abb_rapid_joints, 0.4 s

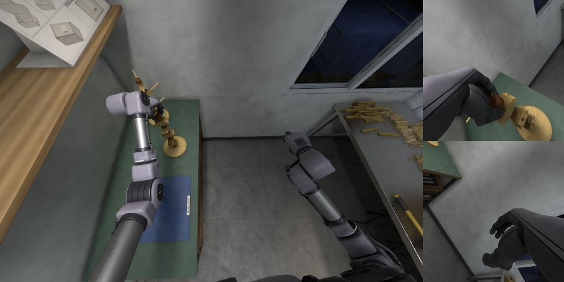R joints -20 40 130 0 -65 20, 419 -435 350, 19 -39 -90, 98 6 18, 43, tips 15 18 124, 23 76 125, 5 76 125, -11 40 66, -27 38 59. L joints 47 -7 69 11 -83 -25, 695 160 383, 0 1 -100, -86 50 0, 24, tips 15 -26 124, 22 -66 125, 5 -65 125, -12 -42 56, -28 -40 51. Torso joints 722. Base. Camera 221 -13 964, 43 -9 -90, -21 -98 0
T_ROB_R: MoveAbsJ [-20.0,40.4,130.0,0.4,-65.0,20.4], vmax, fine, tool0;
T_ROB_R: g_MoveTo 43.3;
T_ROB_R: Set_thumb [15.0,17.6,124.1];
T_ROB_R: Set_index [23.1,76.2,125.2];
T_ROB_R: Set_middle [5.0,75.5,125.1];
T_ROB_R: Set_ring [-11.3,39.7,65.6];
T_ROB_R: Set_little [-27.1,37.9,59.2];
T_ROB_L: MoveAbsJ [47.2,-6.9,68.7,10.7,-82.6,-24.8], vmax, fine, tool0;
T_ROB_L: g_MoveTo 24.3;
T_ROB_L: Set_thumb [14.5,-25.9,124.3];
T_ROB_L: Set_index [22.2,-65.9,125.3];
T_ROB_L: Set_middle [5.0,-64.6,125.1];
T_ROB_L: Set_ring [-11.7,-41.9,56.5];
T_ROB_L: Set_little [-27.6,-39.6,51.3];
Set_torso [722.0];
Set_base [0.0,0.0,0.0];

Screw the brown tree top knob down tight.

T_ROB_R: MoveAbsJ [-20.1,40.6,130.1,0.3,-65.1,20.5], vmax, fine, tool0;
T_ROB_R: Set_thumb [14.9,17.7,124.1];
T_ROB_R: Set_index [23.4,75.8,124.9];
T_ROB_R: Set_ring [-11.5,40.5,64.9];
T_ROB_R: Set_little [-27.4,37.8,59.3];
T_ROB_L: MoveAbsJ [61.7,-1.1,43.1,33.8,-90.3,-65.7], vmax, fine, tool0;
T_ROB_L: g_MoveTo 9.5;
T_ROB_L: Set_thumb [17.7,-54.0,115.3];
T_ROB_L: Set_index [21.2,-51.9,121.3];
T_ROB_L: Set_middle [5.0,-52.6,120.1];
T_ROB_L: Set_ring [-11.6,-42.6,55.7];
T_ROB_L: Set_little [-27.6,-40.4,50.7];
